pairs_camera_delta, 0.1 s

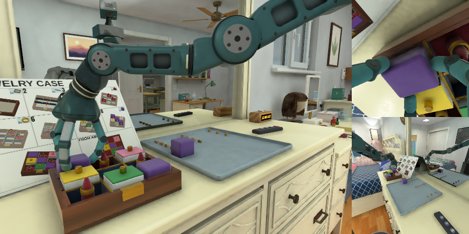R -237 97 462, -11 99 6, 92 12 -36, 63, tips 0 -40 152, 34 20 153, -35 20 152. Base. Camera 238, -2 -99 -15

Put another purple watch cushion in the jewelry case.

position x=+0 y=-9 z=-1 rotation rx=+0.1 ry=+0.0 rz=+0.1 grip=+4 thumb thumb_x=+0 thumb_y=-2 thumb_z=+0 index index_x=+3 index_y=+2 index_z=+0 middle middle_x=-2 middle_y=+1 middle_z=+0 | base forward=+0 left=+0 turn_left=+0.0
